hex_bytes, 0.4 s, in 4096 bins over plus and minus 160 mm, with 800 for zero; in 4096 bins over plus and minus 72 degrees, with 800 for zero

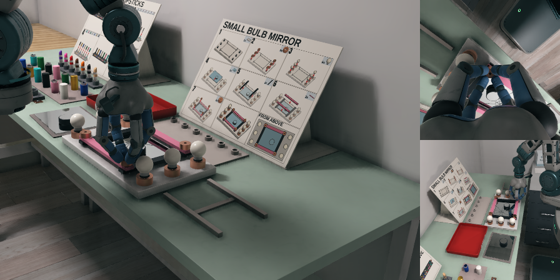R -155 434 965, 0 100 0, -56 0 83, 15, tips 0 -17 158, 17 0 158, 0 17 158, -17 0 157. Camera 501, 1 38 92, 100 -4 0

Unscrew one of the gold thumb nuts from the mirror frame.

7FC8087FF7FE800556EA98008008008008008008007F3801800800800
